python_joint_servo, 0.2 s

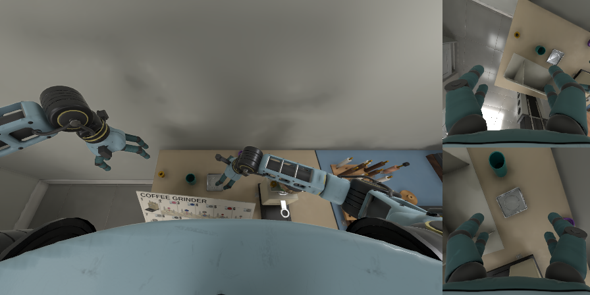R joints 26 32 -71 104 -145 64 -91, 351 -23 912, 13 30 -94, 92 -39 0, 101, tips 19 -59 131, 19 58 131, -19 59 131, -19 -59 131. L joints 95 87 -107 136 -98 81 -21, 333 298 1125, 0 0 -100, 34 -94 0, 102, tips 19 59 131, 19 -59 131, -19 -59 131, -19 59 131. Torso joints 910. Base. Head 0 62. Camera 117 1 1591, 47 0 -88, 0 -100 0
right.servo_j([0.449, 0.557, -1.246, 1.816, -2.534, 1.115, -1.583])
right.gripper.move(0.101)
right.move_thumb(0.019, -0.059, 0.131)
right.move_index(0.019, 0.058, 0.131)
right.move_middle(-0.019, 0.059, 0.131)
right.move_ring(-0.019, -0.059, 0.131)
left.servo_j([1.658, 1.512, -1.859, 2.370, -1.717, 1.422, -0.359])
left.gripper.move(0.102)
left.move_thumb(0.019, 0.059, 0.131)
left.move_index(0.019, -0.059, 0.131)
left.move_middle(-0.019, -0.059, 0.131)
left.move_ring(-0.019, 0.059, 0.131)
torso.move(0.910)
base.move(0.000, 0.000, 0.000)
head.move(-0.001, 1.080)

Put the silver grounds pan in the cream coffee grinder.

right.servo_j([0.491, 0.378, -1.339, 1.453, -2.399, 0.885, -1.939])
right.gripper.move(0.102)
right.move_index(0.019, 0.059, 0.131)
right.move_ring(-0.019, -0.058, 0.131)
left.servo_j([1.657, 1.512, -1.860, 2.369, -1.717, 1.420, -0.360])
head.move(-0.003, 1.080)
